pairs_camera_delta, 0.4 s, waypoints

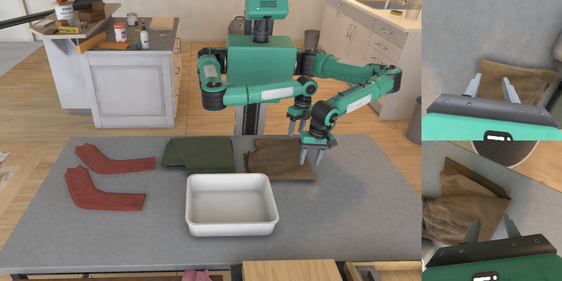R 368 -38 1384, -7 87 49, 83 -22 51, 51. L 374 78 1215, -8 83 55, -100 -5 -7, 48. Base. Camera 815, 1 -83 -55

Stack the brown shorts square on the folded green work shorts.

R: position x=+22 y=+10 z=+7 rotation rx=+0.3 ry=+13.3 rz=+10.7 | L: position x=+20 y=+7 z=+12 rotation rx=+0.1 ry=-1.3 rz=+2.0 | base forward=+0 left=+0 turn_left=+0.0
